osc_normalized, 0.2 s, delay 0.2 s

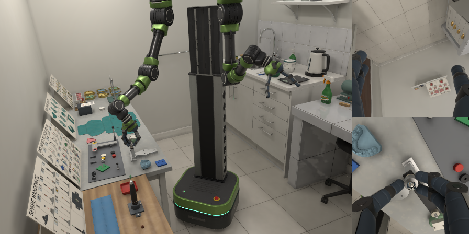R 600 -226 917, 1 -5 -100, 22 -97 5, 17, tips 0 -18 145, 12 16 147, -12 15 146. L 389 562 1230, 41 46 -79, -38 87 31, 126, tips 0 75 145, 12 -74 147, -12 -74 147. Base. Camera 1800 676 1705, -82 -41 -40, -42 91 -8

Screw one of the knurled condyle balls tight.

[-0.006, -0.002, -0.003, 0.002, 0.006, 0.332, 0.66, 0.000, -0.003, -0.006, 0.000, 0.008, 0.000, 0.000, 0.006, 0.000, 0.000, 0.000, 0.000, 0.000, 0.000, 0.000, -1.00, 0.000, 0.000, 0.000, 0.000, 0.000, 0.000, 0.000, 0.000, 0.000, 0.000, 0.000, 0.000]
